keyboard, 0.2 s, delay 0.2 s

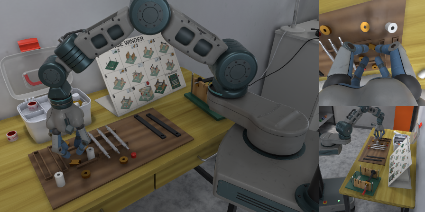R -272 546 642, 0 100 0, -94 0 34, 32, tips 0 -25 158, 26 0 157, 0 25 157, -26 0 158. Base. Camera 624, 0 52 85, 100 0 0

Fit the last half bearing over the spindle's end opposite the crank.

> f8 q6
